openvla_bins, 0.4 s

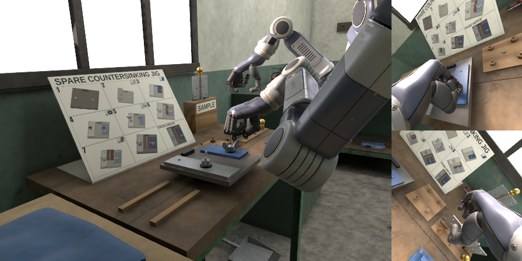R 166 -126 942, 3 97 24, -96 -3 27, 22, tips 16 21 107, 17 73 108, 6 44 74, -10 40 66, -22 39 60. L 112 31 758, -17 94 29, 97 22 -13, 0, tips 21 -44 80, 17 -52 126, 6 -43 74, -10 -40 67, -22 -39 60. Base. Camera 296, -4 -97 -25

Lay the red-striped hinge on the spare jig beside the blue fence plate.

128 128 128 128 128 128 58 128 128 128 128 128 128 128 128 128 128 128 128 128 128 128 129 130 121 128 128 128 0 128 128 128 128 130 127 128 128 128 128 128 128 128 128 128 128 128 128
